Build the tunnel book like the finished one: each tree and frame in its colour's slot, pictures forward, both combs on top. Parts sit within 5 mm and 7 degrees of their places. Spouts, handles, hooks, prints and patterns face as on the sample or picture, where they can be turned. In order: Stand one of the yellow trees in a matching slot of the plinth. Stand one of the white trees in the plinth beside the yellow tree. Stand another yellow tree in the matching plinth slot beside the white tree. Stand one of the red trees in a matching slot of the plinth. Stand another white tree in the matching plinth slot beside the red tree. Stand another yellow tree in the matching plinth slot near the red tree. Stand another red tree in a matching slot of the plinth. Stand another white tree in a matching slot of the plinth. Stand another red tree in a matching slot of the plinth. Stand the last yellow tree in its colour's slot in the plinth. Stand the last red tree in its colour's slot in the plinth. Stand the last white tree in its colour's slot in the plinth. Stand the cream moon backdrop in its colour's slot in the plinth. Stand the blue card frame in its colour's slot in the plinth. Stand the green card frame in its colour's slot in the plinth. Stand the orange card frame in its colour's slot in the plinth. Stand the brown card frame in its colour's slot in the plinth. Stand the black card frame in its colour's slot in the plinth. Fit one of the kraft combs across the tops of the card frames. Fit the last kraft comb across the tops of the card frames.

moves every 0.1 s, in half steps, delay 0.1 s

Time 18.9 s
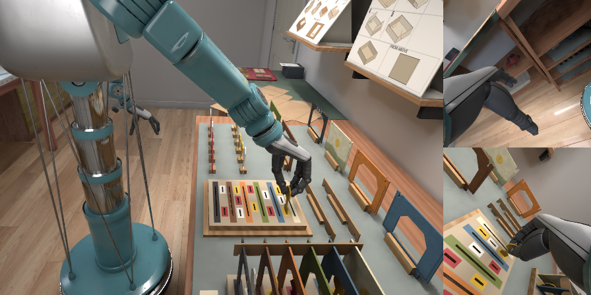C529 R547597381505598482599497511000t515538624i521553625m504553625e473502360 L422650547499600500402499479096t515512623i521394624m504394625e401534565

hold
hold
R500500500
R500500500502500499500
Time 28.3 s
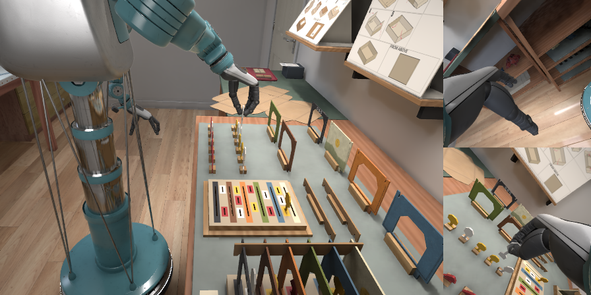C529 R524575440507600495599493513000t515539624i521555625m504552625e479506371 L422650547499600500402499479096t515512623i521394624m504394625e401534565

R545500401497494500500
R542500401497496500500
R544500400496496498500
R545500401496496498500
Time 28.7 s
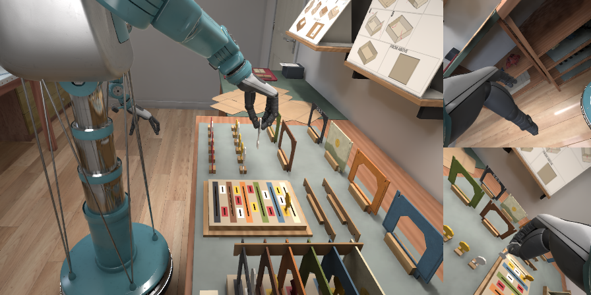C529 R534575419508599494598493517000t515539624i521555625m504552625e474499358 L422650547499600500402499479096t515512623i521394624m504394625e401534565

R545502401497496500500
R541516407497496500500e494480485
R537534417497496500500
R524558448
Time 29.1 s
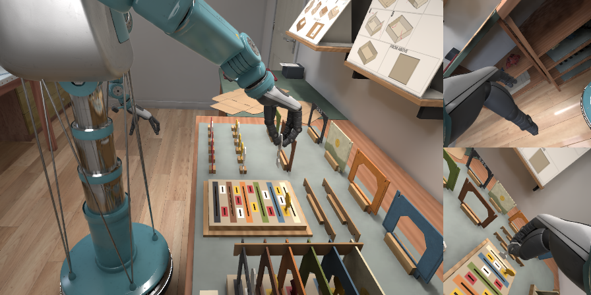C529 R544576398509599492598493521000t515539624i521555625m504552625e470493352 L422650547499600500402499479096t515512623i521394624m504394625e401534565

R508576480
R500566497
R498542501
R500518503
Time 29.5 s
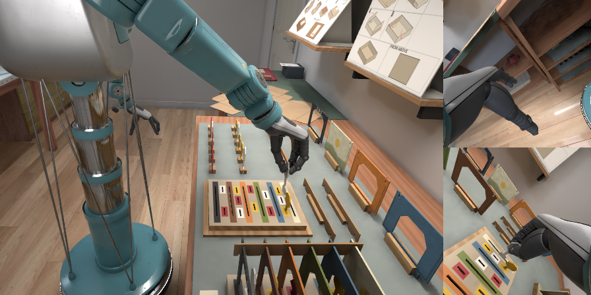C529 R547589391509599491597493522000t515539624i521555625m504552625e471499356 L422650547499600500402499479096t515512623i521394624m504394625e401534565

R500506500
hold
hold
R500504503
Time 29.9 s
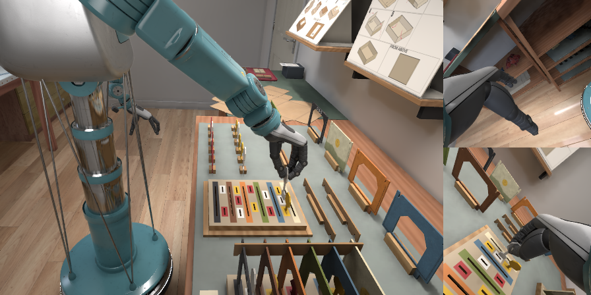C529 R547592391509599491597493522000t515539624i521555625m504552625e471501357 L422650547499600500402499479096t515512623i521394624m504394625e401534565

R498508501
R498510501
R498510501
R500508503
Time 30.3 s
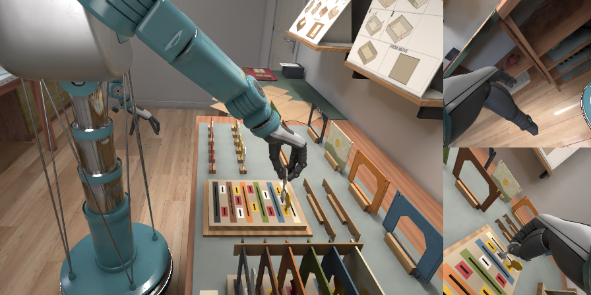C529 R547593391509599491597493522000t515539624i521555625m504552625e471502358 L422650547499600500402499479096t515512623i521394624m504394625e401534565

R501506502
R501504494508500501500
R502504489518500502500
R502502489
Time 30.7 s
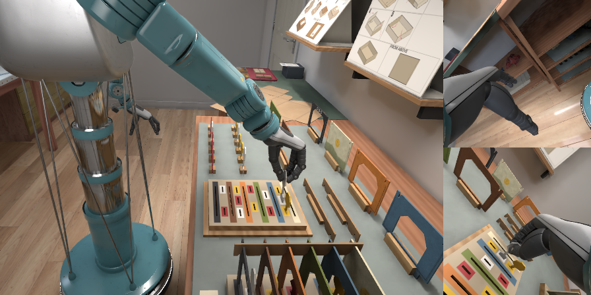C529 R546595391508599493597493522000t515539624i521555625m504552625e471503359 L422650547499600500402499479096t515512623i521394624m504394625e401534565

R499502496504500499500
hold
R500500500
hold
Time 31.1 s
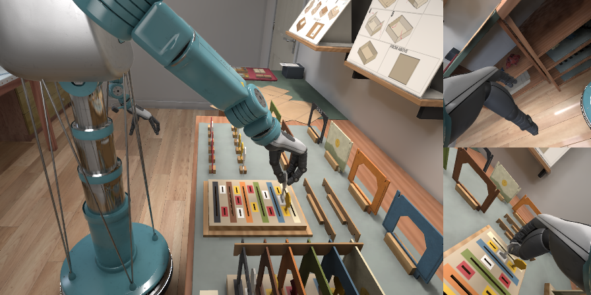C529 R547595390508600499597492521000t515539624i521555625m504552625e470503358 L422650547499600500402499479096t515512623i521394624m504394625e401534565

R499504496504500499500
R500510493507500500500
R500514493510500500500
R501512494510500500500t500502500
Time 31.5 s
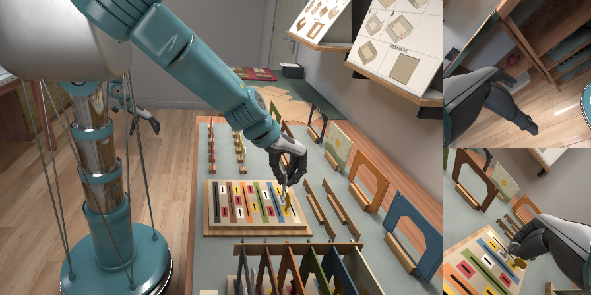C529 R547596389509600502597491521000t515539624i521555625m504552625e470503358 L422650547499600500402499479096t515512623i521394624m504394625e401534565

Rt500501500i500499500m500499500
Rt500499500i500501500m500501500
Rt500499500i500502500m500502500
Rt500498500i500503500m500503500
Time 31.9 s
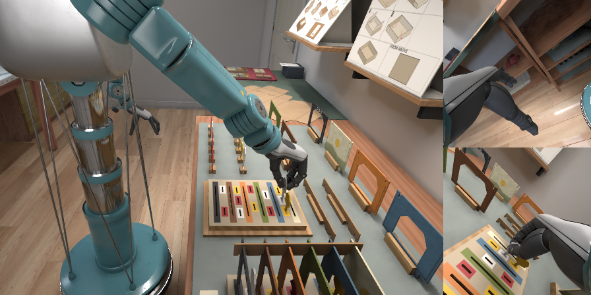C529 R547598389509599506597490520001t515538625i521555625m504552625e470504358 L422650547499600500402499479096t515512623i521394624m504394625e401534565

Rt500497500i500503500m500503500
Rt500494500i500505500m500507500
Rt500496500m500507500
hold
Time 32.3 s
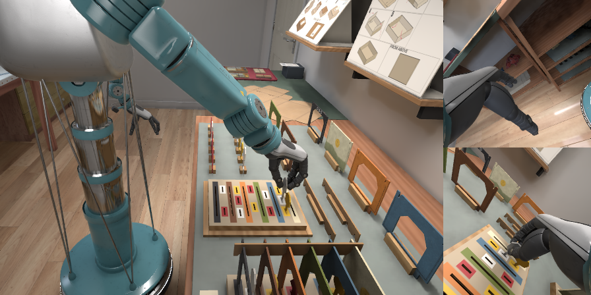C529 R547598389509599506597490520007t515535625i521558625m504556625e470504358 L422650547499600500402499479096t515512623i521394624m504394625e401534565

hold
R500498500
R500488503
R497474512
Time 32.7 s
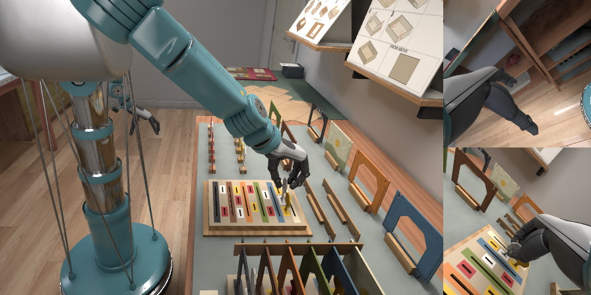C529 R547598389508599506597490520014t515533625i521561625m504562625e470504358 L422650547499600500402499479096t515512623i521394624m504394625e401534565

R491464539500504500500
R484460570498504501500
R476470593498504501500e507502507
R473484607498504501500
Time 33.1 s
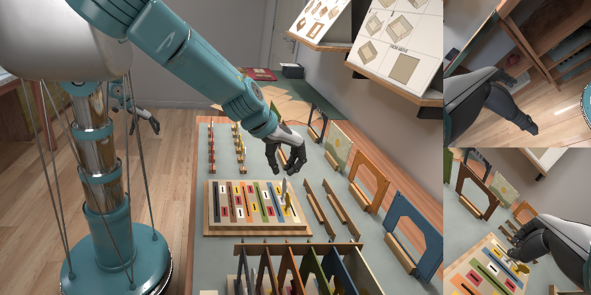C529 R545591397508599506598491519014t515533625i521561625m504562625e469502356 L422650547499600500402499479096t515512623i521394624m504394625e401534565

R474494612498506501500
R472498613498506501500
R471500611498504501500
R471500611498504501500e521532561
